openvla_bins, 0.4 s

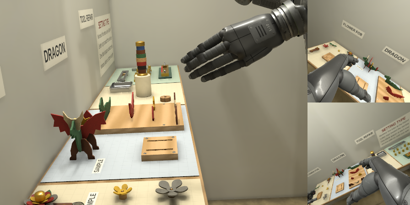R 257 -376 1085, -39 68 -62, -85 -1 52, 96, tips 15 -12 123, 21 106 124, 4 106 125, -13 107 122, -28 104 102. L 107 -92 700, -53 33 78, 74 -27 61, 96, tips 15 12 123, 21 -106 124, 4 -106 125, -13 -107 122, -28 -104 102. Base. Camera 325, -6 -96 -28

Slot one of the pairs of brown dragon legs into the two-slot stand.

130 126 134 127 128 128 255 128 128 128 128 128 128 128 128 128 128 128 128 128 128 128 130 124 133 127 128 128 255 128 128 128 128 128 128 128 128 128 128 128 128 128 128 128 142 60 158
